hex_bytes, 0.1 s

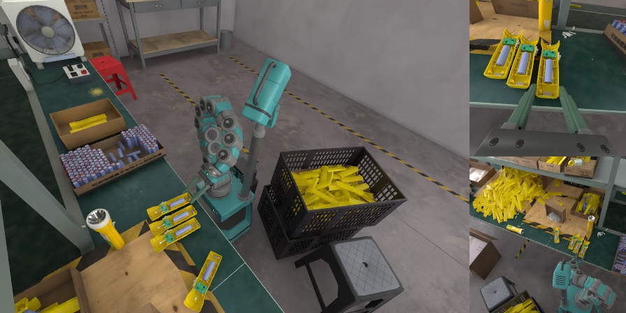R -126 806 516, -65 56 -50, -62 -1 79, 46. Camera 829, 7 72 69, 100 -9 0

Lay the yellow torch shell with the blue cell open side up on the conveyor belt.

8798127C48008008008AD
